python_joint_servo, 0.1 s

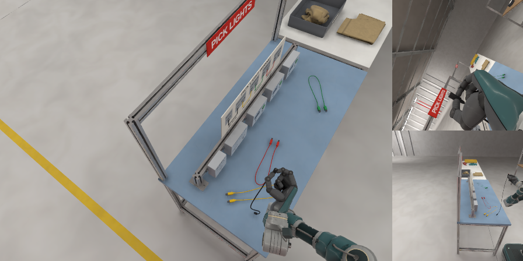R joints 51 10 -29 134 -81 -107 103, 430 -250 1440, 83 -50 23, -51 -86 0, 1, tips 19 34 107, 19 55 108, 6 45 63, -10 43 56, -22 42 50. Torso joints 797. Base. Camera 406 111 2252, 35 -37 -86, -82 -56 -9
arm.servo_j([0.892, 0.177, -0.506, 2.347, -1.405, -1.871, 1.798])
arm.gripper.move(0.001)
arm.move_thumb(0.019, 0.034, 0.107)
arm.move_index(0.019, 0.055, 0.108)
arm.move_middle(0.006, 0.045, 0.063)
arm.move_ring(-0.010, 0.043, 0.056)
arm.move_little(-0.022, 0.042, 0.050)
torso.move(0.797)
base.move(0.000, 0.000, 0.000)

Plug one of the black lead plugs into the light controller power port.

arm.servo_j([0.745, 0.212, -0.413, 2.401, -1.335, -1.814, 1.845])
arm.gripper.move(0.000)
arm.move_thumb(0.020, 0.044, 0.103)
arm.move_index(0.021, 0.045, 0.102)
arm.move_little(-0.022, 0.042, 0.051)
